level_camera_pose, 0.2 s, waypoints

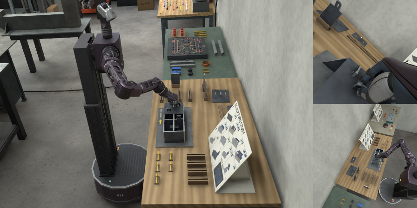R 30 1124 1646, 6 100 0, 100 -6 -7, 0, tips 13 32 104, 20 44 106, 5 44 104, -9 34 52, -17 32 45. Base. Camera 1246, -4 56 83, 100 7 0
R508781661506600500600494493000t500500500i500500500m500500500r500500500l500500500 B500500500

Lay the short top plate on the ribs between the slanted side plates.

R508782662506600500600494493000t507540472i493477486m498480486
